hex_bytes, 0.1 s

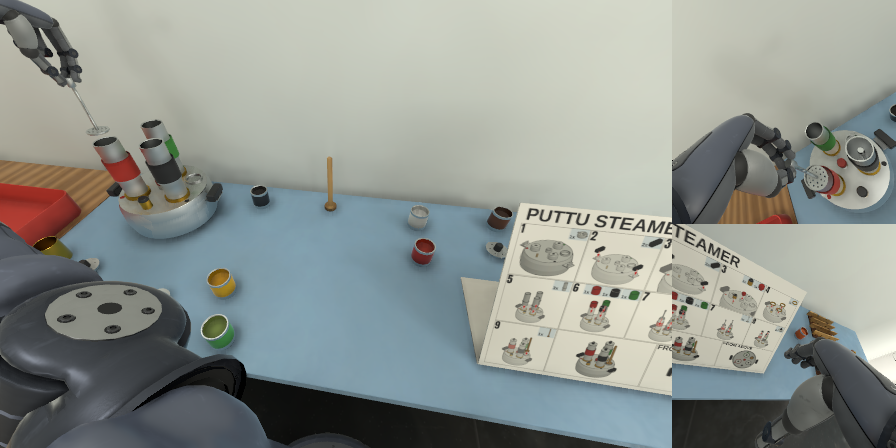R 558 275 18, 0 100 0, 57 0 82, 96, tips 15 -12 123, 21 106 124, 4 106 125, -13 107 122, -28 104 102. L -504 165 551, 1 100 -1, -13 -1 -99, 3, tips 15 -37 124, 24 -58 125, 6 -52 125, -10 -43 56, -22 -41 51. Base. Head 35 45. Camera 539, 0 71 71, 100 0 0

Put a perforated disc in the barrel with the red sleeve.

8008008008008008000008008008008008008008008008008008008008008008007E77F88728107FE7D3FFF800800800800800800800800800800800800800800800800800800800800
